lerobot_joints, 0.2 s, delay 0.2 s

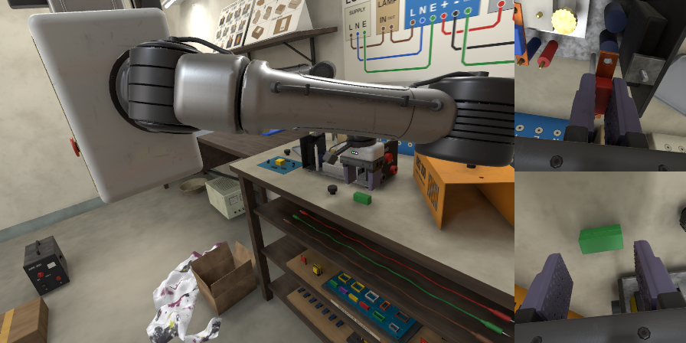R joints 71 44 -89 108 74 -83 62, 479 -195 64, 0 -1 -100, -5 100 -1, 58. L joints 82 14 -86 70 82 -90 58, 618 46 154, 0 0 -100, -4 100 0, 13. Torso joints 320. Base. Camera -73 -613 395, 47 80 -37, 82 -55 -16
{"right_j1.pos": 71.3, "right_j2.pos": 44.2, "right_j3.pos": -88.8, "right_j4.pos": 108.0, "right_j5.pos": 73.5, "right_j6.pos": -83.3, "right_j7.pos": 61.8, "right_grip.pos": 61, "left_j1.pos": 82.5, "left_j2.pos": 14.2, "left_j3.pos": -85.7, "left_j4.pos": 69.9, "left_j5.pos": 82.2, "left_j6.pos": -89.9, "left_j7.pos": 58.0, "left_grip.pos": 13, "t1.pos": 320.3, "forward.pos": 0.0, "left.pos": 0.0, "turn_left.pos": 0.0}

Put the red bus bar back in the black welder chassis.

{"right_j1.pos": 71.4, "right_j2.pos": 44.0, "right_j3.pos": -88.8, "right_j4.pos": 108.0, "right_j5.pos": 73.6, "right_j6.pos": -83.4, "right_j7.pos": 61.8, "right_grip.pos": 61, "left_j1.pos": 79.7, "left_j2.pos": 4.2, "left_j3.pos": -88.5, "left_j4.pos": 59.7, "left_j5.pos": 80.5, "left_j6.pos": -85.4, "left_j7.pos": 58.2, "left_grip.pos": 0, "t1.pos": 319.9, "forward.pos": 0.0, "left.pos": -0.1, "turn_left.pos": 0.0}
